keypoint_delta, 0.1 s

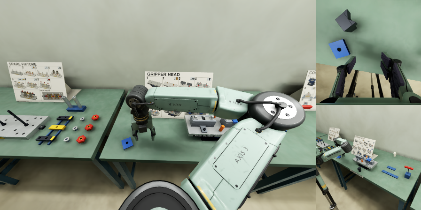R -67 468 297, 1 100 0, 98 -1 18, 67. Base. Head 1 41. Camera 537, 0 65 76, 100 0 0

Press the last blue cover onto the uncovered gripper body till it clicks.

R449515497502499487494501513 B500500500
